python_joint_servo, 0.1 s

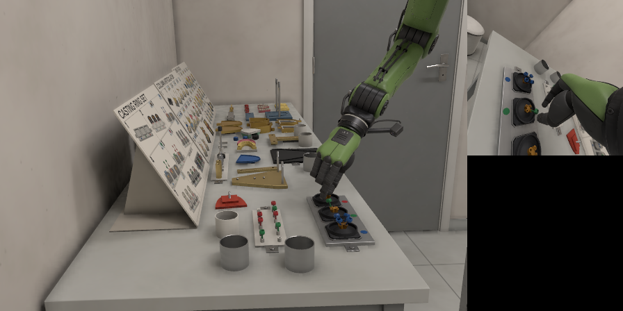R joints -39 27 110 -26 7, 289 -299 63, 17 -24 -95, 96 24 11, 7, tips 15 31 125, 16 63 126, 6 43 73, -10 40 66. Torso joints 928. Base. Camera 985 229 406, -61 -74 -28, -76 65 -4
arm.servo_j([-0.674, 0.468, 1.922, -0.461, 0.119])
arm.gripper.move(0.007)
arm.move_thumb(0.015, 0.031, 0.125)
arm.move_index(0.016, 0.063, 0.126)
arm.move_middle(0.006, 0.043, 0.073)
arm.move_ring(-0.010, 0.040, 0.066)
torso.move(0.928)
base.move(0.000, 0.000, 0.000)

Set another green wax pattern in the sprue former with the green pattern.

arm.servo_j([-0.604, 0.506, 1.958, -0.590, 0.314])
arm.move_thumb(0.015, 0.030, 0.125)
arm.move_index(0.016, 0.062, 0.126)
arm.move_middle(0.006, 0.043, 0.074)
